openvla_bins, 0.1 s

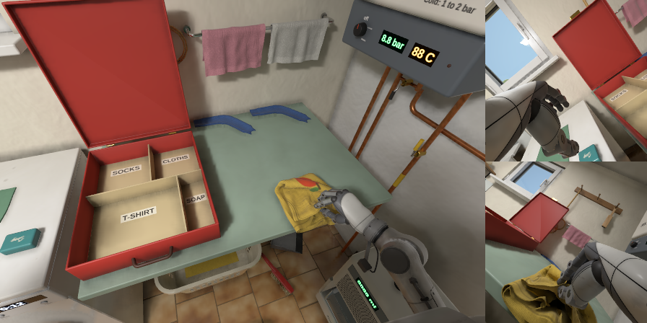R 234 131 680, -40 7 91, -39 -91 -10, 0, tips 16 35 132, 24 49 134, 6 49 133, -11 52 132. L -554 114 439, -14 35 93, 29 91 -29, 70, tips 12 -8 134, 25 -94 136, 7 -94 136, -11 -94 132. Base. Head -12 46. Camera 648, 0 -70 -72

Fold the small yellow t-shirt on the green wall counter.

128 125 125 128 128 128 0 129 138 125 127 123 126 128 125 127 128 128 128 128 128 128 128 128 128 170 128 128 128 128 128 128 128 128 128 128 128 128 128 128 128 128 128
